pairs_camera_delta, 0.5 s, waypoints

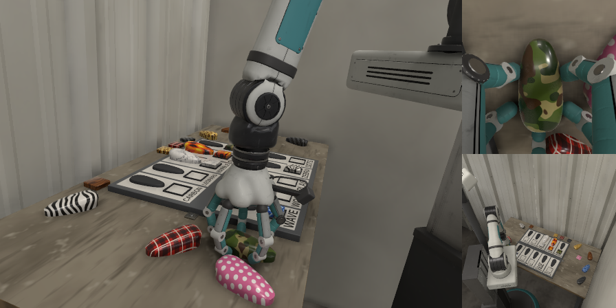R 17 158 548, -9 95 31, -97 -1 -25, 62, tips 0 -43 146, 42 -11 146, 21 28 144, -23 32 145, -33 -11 143. Base. Camera 330, 9 -95 -31

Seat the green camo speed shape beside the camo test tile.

position x=+0 y=-54 z=+12 grip=-16 thumb thumb_x=+0 thumb_y=+8 thumb_z=-2 index index_x=-14 index_y=-3 index_z=-4 middle middle_x=-2 middle_y=-3 middle_z=-1 ring ring_x=+7 ring_y=-6 ring_z=-3 little little_x=+3 little_y=+1 little_z=-1
